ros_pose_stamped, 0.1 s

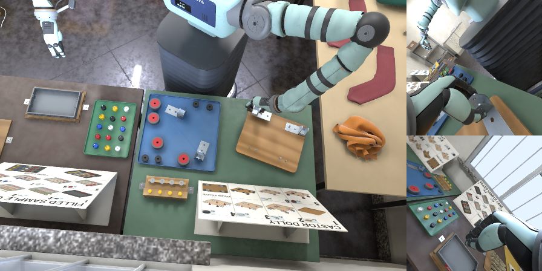R 470 -299 219, 14 10 -98, 81 57 17, 0, tips 12 34 104, 18 42 105, 4 41 105. L 201 363 65, 0 0 -100, -19 98 0, 22, tips 13 -21 104, 18 -56 105, 3 -56 105. Base. Camera 731 373 1065, -31 -12 -94, -52 85 6
right_pose: {position: {x: 0.4697, y: -0.2986, z: 0.2190}, orientation: {x: 0.459, y: 0.884, z: 0.077, w: 0.041}}
right_gripper: {position: 0.0000}
right_thumb: {thumb_x: 0.0125, thumb_y: 0.0338, thumb_z: 0.1044}
right_index: {index_x: 0.0178, index_y: 0.0418, index_z: 0.1054}
right_middle: {middle_x: 0.0035, middle_y: 0.0410, middle_z: 0.1049}
left_pose: {position: {x: 0.2012, y: 0.3630, z: 0.0652}, orientation: {x: 0.097, y: -0.995, z: 0.001, w: 0.000}}
left_gripper: {position: 0.0225}
left_thumb: {thumb_x: 0.0126, thumb_y: -0.0209, thumb_z: 0.1042}
left_index: {index_x: 0.0177, index_y: -0.0559, index_z: 0.1049}
left_middle: {middle_x: 0.0029, middle_y: -0.0561, middle_z: 0.1054}
base: {forward: 0.0000, left: 0.0000, turn_left: 0.000}

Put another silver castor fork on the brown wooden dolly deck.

right_pose: {position: {x: 0.4695, y: -0.2986, z: 0.2191}, orientation: {x: 0.459, y: 0.884, z: 0.078, w: 0.041}}
right_thumb: {thumb_x: 0.0128, thumb_y: 0.0377, thumb_z: 0.1032}
right_index: {index_x: 0.0175, index_y: 0.0392, index_z: 0.1048}
right_middle: {middle_x: 0.0036, middle_y: 0.0404, middle_z: 0.1046}
left_pose: {position: {x: 0.2015, y: 0.3623, z: 0.0654}, orientation: {x: 0.090, y: -0.996, z: 0.001, w: 0.001}}
left_gripper: {position: 0.0080}
left_thumb: {thumb_x: 0.0136, thumb_y: -0.0370, thumb_z: 0.0994}
left_index: {index_x: 0.0174, index_y: -0.0468, index_z: 0.1023}
left_middle: {middle_x: 0.0038, middle_y: -0.0505, middle_z: 0.1035}
